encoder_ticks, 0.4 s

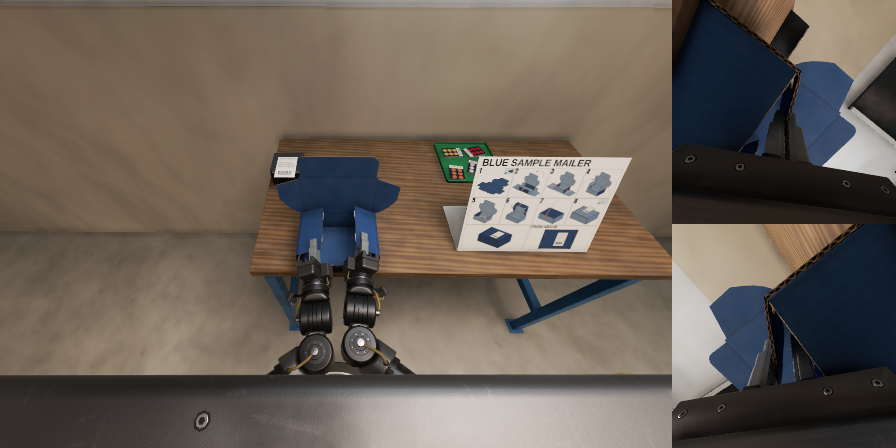R joints -1 0 -53 92 58 -2 -69, 508 -75 104, 100 -9 -3, 1 39 -92, 18. L joints -1 0 -56 93 61 -2 -70, 491 61 103, 100 7 -3, 0 39 92, 2. Torso joints 845. Base. Head 0 54. Camera 122 0 712, 59 0 -81, 0 -100 0
2042,2049,1442,3100,2713,2020,1266,18,2034,2049,1405,3106,2739,2023,1257,2,845,0,0,2048,2047,2664

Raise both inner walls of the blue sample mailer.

2074,2040,1461,3062,2694,2009,1281,0,2033,2052,1404,3106,2735,2024,1262,0,845,0,0,2048,2046,2663
